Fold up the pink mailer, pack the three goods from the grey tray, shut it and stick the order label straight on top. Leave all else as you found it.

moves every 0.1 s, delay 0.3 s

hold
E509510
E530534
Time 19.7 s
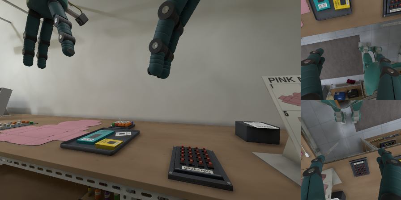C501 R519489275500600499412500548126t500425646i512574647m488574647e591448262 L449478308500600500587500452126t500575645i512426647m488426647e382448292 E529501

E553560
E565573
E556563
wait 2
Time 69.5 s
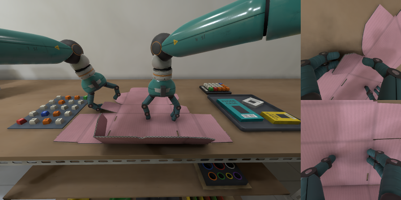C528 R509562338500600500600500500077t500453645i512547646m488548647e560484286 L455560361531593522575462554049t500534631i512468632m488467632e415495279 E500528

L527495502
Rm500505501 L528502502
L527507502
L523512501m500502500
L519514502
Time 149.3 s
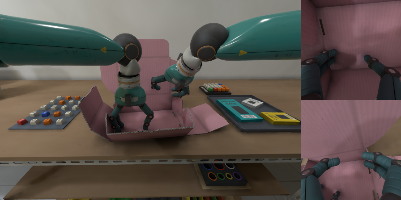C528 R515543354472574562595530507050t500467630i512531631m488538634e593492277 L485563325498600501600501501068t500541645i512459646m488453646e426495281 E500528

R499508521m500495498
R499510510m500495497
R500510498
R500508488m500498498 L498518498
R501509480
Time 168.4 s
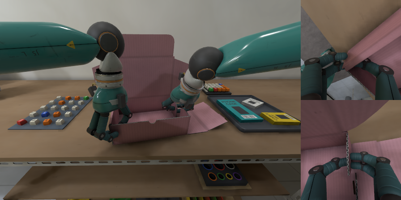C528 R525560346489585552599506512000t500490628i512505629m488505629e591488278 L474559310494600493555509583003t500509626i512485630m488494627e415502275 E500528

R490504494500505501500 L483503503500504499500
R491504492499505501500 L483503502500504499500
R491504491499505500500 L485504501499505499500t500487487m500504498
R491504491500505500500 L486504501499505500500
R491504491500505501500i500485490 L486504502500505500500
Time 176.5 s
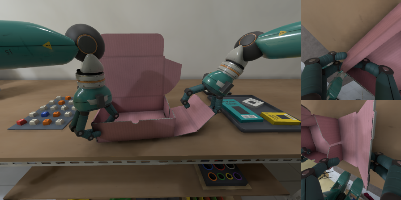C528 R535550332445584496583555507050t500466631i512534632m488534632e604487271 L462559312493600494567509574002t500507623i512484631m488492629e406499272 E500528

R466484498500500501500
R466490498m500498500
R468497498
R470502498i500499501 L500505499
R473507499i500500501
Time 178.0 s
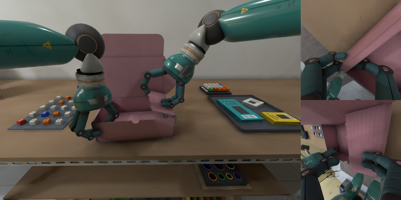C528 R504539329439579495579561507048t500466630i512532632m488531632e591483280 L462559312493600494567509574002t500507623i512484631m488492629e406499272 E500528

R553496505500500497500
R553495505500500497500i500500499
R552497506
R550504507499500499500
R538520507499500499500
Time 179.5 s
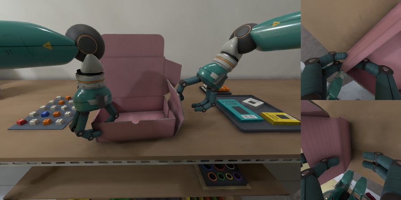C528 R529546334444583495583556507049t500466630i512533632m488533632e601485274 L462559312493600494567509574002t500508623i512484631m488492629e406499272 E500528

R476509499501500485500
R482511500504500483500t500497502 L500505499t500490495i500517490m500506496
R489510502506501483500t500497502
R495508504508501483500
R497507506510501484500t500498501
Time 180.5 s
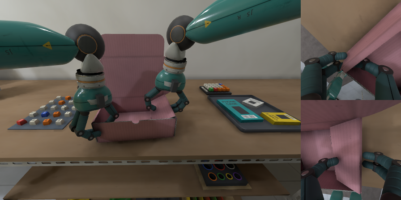C528 R511554335490599514599509510051t500464632i512533632m488533632e577475285 L462559312493600494567509574002t500508623i512484631m488492629e406499272 E500528

R499509510512504486500
R499510509512505487500i500498499m500498499
R498509509512505488500t500505499i500494499m500494499
R499508508511504489500m500493498 L500506499
R500506506509503492500i500494498
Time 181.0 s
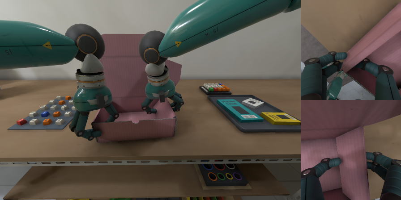C528 R512558340518593533598481502044t500470629i512531631m488531631e562473287 L462559312493600494567509574002t500508623i512484631m488492629e406499272 E500528

R500504503505501497500t500503499i500494498
R500503501502500501500t500503499m500495499
R500503500500499502500t500503499i500495499m500495499
R500502500500498503500t500504499i500495499m500494499
R500501500500498503500t500504499i500494499m500494499
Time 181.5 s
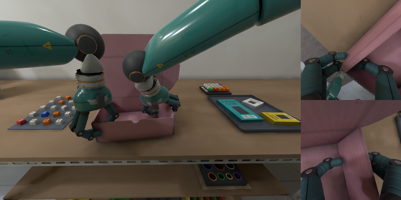C528 R512561343532583546594468492035t500474628i512526629m488527630e551476286 L462559312493600494567509574002t500508623i512484631m488492628e406499272 E500528

R500501500500498503500t500505499i500494499m500494499
R500501500500499503500t500505499i500494499m500494499 Lt500491496i500518489m500507496
R500501500500499503500t500505499i500493499m500493498
R500501500499498503500t500505499i500493499m500493498
R500501499499498503500t500505499i500493498m500492498
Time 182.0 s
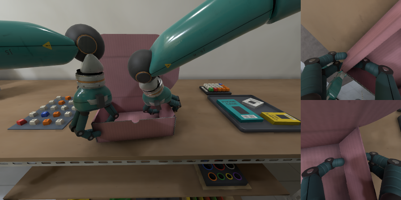C528 R513561343528583548596472494029t500478627i512523629m488524629e554475287 L462559312493600494567509574002t500508623i512484631m488492628e406499272 E500528

R500501499500498503500t500506498i500493498m500492498
R500501499500498503500t500508497i500492498m500492498
R500501499500498503500t500508497i500492498m500492498
R500501499500499503500t500509496i500491497m500491497
R501501499500499503500t500510496i500491497m500491497
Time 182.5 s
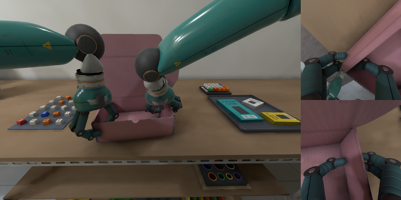C528 R514560343522584549597477496020t500481628i512519629m488519629e559474287 L462559312493600494567509574002t500508623i512484631m488492628e406499272 E500528

R501501500500498503500t500510495i500491497m500490497
R501501500500498503500t500511494i500490497m500490497
R501501500500499502500t500512493
Rt500513492i500490496m500490496
R500501500t500514492i500490496m500489497
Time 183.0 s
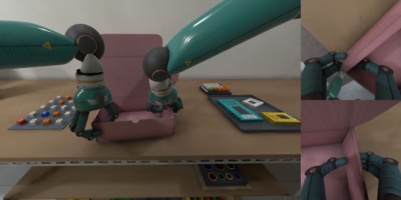C528 R514560343515585550599483499015t500483629i512516629m488516629e563473287 L462559312493600494567509574002t500508623i512484631m488492628e406499272 E500528

R500501500500500500500t500515491i500489495m500489496
hold
Rt500516489i500488495m500488495
hold
R499501500t500513492i500490496m500490496
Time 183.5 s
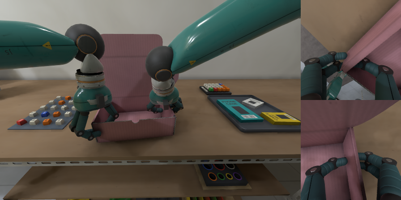C528 R514560343513585551599485500013t500484630i512514629m488514629e565473287 L462559312493600494567509574002t500508623i512484631m488492628e406499272 E500528

R496502500499501498500t500505498i500497499m500497499
R493502500498501497500t500502499i500500501m500501501
Rt500504498i500498500m500498500
R496502500t500507497i500493498m500493498
R498502500500499501500t500512493i500487494m500487494
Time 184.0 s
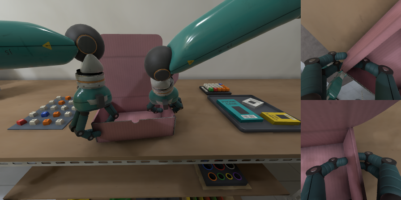C528 R514560343515585550599483499013t500485630i512515630m488515630e564473287 L462559313493600494567509574002t500508623i512484631m488492628e406499272 E500528

R499502500500499502500t500518488i500482490m500482490 Lt500491497i500518488
Rt500518487i500482490m500482490
R498501500 L500505499
Ri500485492m500485493
hold
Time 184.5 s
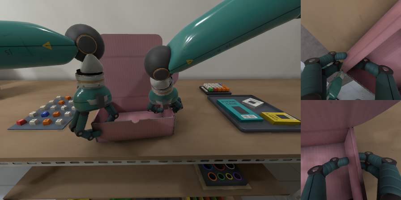C528 R514560343514586549599484500009t500488629i512513629m488514629e564473287 L462559312493600494567509574002t500508623i512484631m488492628e406499272 E500528

R497500499500500500500
hold
hold
R497501500505498502500t500513491i500488495m500488495 L500504499t500494498i500514491m500506496
R498501500510497505500t500505497i500496498m500496498 L500503499t500498500i500505498m500502499
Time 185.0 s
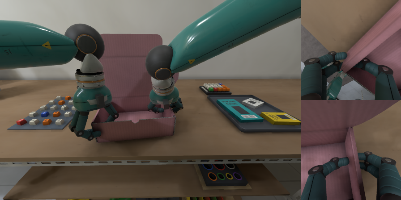C528 R514560343513586549599485500008t500488630i512513629m488513629e565473287 L462559312493600494567509574002t500508624i512484631m488492629e406499272 E500528

R499501500512496506500t500499500i500501500m500501500 L500502499t500501500i500499500m500499500
R500502500512496506500t500498500i500502499m500502500 L501501499t500502500i500498500m500498500
R500502500512496506500i500501499 Lt500504501i500496500m500496500
R501502501511497506500 Lt500505501i500495500m500495500
R501501501507498504500 Lt500508504i500495500m500492501
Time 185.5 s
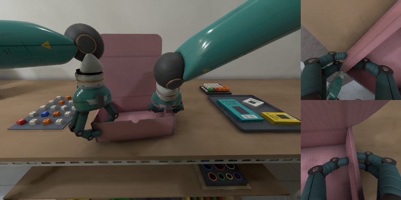C528 R514560344505579561600491503010t500487630i512514630m488515629e570474286 L462559312493600494567509574003t500508624i512484631m488492629e406499272 E500528

Lt500510505m500493502
L499501500t500510506i500501500
Rt500504498i500499500m500499501 Lt500508504i500503500m500497501
R501502500t500511493i500493497m500493497
Rt500517488i500487494m500488494
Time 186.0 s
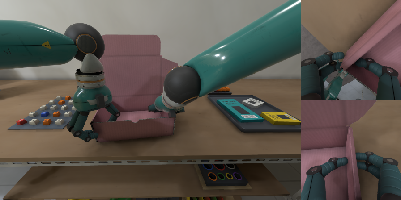C528 R514560344497571570600498507013t500485630i512515629m488516629e575477285 L462559312493600494567509573019t500517627i512478631m488484629e406499272 E500528

Rt500518487i500486492m500486492 Lt500500501
Rt500517488i500487493m500487494 Lt500499500
Ri500487494 Lt500498500
Rt500513491i500489496m500490496 Lt500497499i500501499
Rt500512491i500490496 Lt500496499i500502499
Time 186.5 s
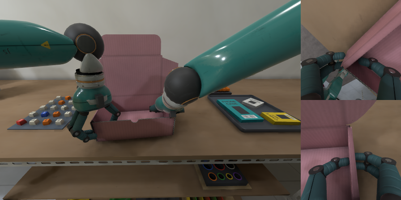C528 R515560344497571570600497506005t500490628i512512628m488513628e575477285 L462559312493600494567509574027t500525631i512480631m488482630e406499272 E500528

Rt500511492i500491496m500492496
R500501500 Lt500496498
hold
Rt500510493i500493497m500493497
R501504500t500507495i500494498m500495498 Lt500497499
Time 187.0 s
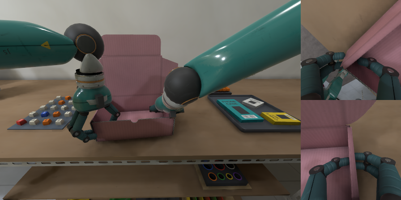C528 R514560344497571570600497506004t500490629i512512629m488512628e575477285 L462559312493600494567509574024t500522631i512480631m488481630e406499272 E500528

R501507500t500506496i500496499m500496499 Li500503499
R502510499t500505497m500497499
R502512499
R501515499
R501516499t500505497i500497499
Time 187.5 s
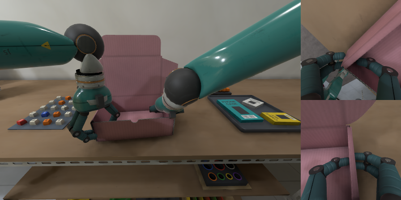C528 R515561345497571571600498506005t500490629i512512629m488512628e575478285 L462559312493600494567509574022t500520629i512481631m488481630e406499272 E500528

R502517499
R502517499t500503499i500498500m500498500
Rt500501500i500499500m500499500 Lt500500499
Rt500499501i500499500m500500499 Lt500501500i500501500
Rt500498500i500500499m500501499
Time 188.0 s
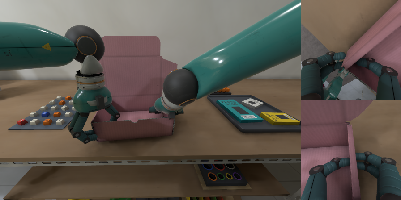C528 R514562345498572569600497506005t500491628i512513629m488513629e574478285 L462560312493600494567509574020t500519629i512481630m488481630e406500272 E500528

Rt500498500
hold
Rt500498501i500501501m500502502
R504508501505499501500t500501500i500499500m500500501
R504505501t500503499i500497500m500498500 Lt500500501
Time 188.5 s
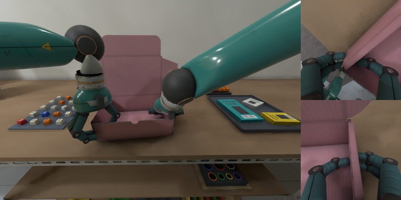C528 R514563344499574568600497506009t500489628i512516629m488516629e574478285 L462560312493600494567509573021t500520629i512482630m488481630e406500272 E500528

R504502501t500505498i500495499m500496499
R504499501 Li500500501
R503498501
R502500501i500495498m500496499
R501505501t500502499
